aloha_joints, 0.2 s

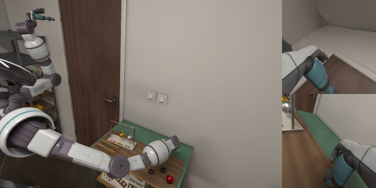R joints 67 49 -23 48 86 -75 -61, 786 -626 20, -4 8 -100, 77 63 2, 17, tips 24 32 133, 25 84 135, 9 55 93. L joints 109 21 5 115 -9 -91 67, 592 453 985, 99 -5 12, 0 -92 -40, 119, tips 21 14 152, 30 -130 154, 6 -130 154. Torso joints 478. Base. Camera -165 -983 1016, 76 48 -43, 56 -82 7
[1.911, 0.366, 0.095, 2.011, -0.164, -1.585, 1.164, 1.00, 0.021, 0.014, 0.152, 0.030, -0.130, 0.154, 0.006, -0.130, 0.154, 1.177, 0.862, -0.399, 0.837, 1.501, -1.307, -1.066, 0.14, 0.024, 0.032, 0.133, 0.025, 0.084, 0.135, 0.009, 0.055, 0.093, 0.478, 0.000, 0.000, 0.000]

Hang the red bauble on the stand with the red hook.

[1.912, 0.366, 0.095, 2.012, -0.164, -1.587, 1.164, 1.00, 0.021, 0.013, 0.152, 0.030, -0.130, 0.154, 0.006, -0.130, 0.154, 1.172, 0.852, -0.398, 0.826, 1.493, -1.287, -1.083, 0.14, 0.024, 0.032, 0.133, 0.025, 0.084, 0.135, 0.009, 0.055, 0.093, 0.478, 0.000, 0.000, 0.000]
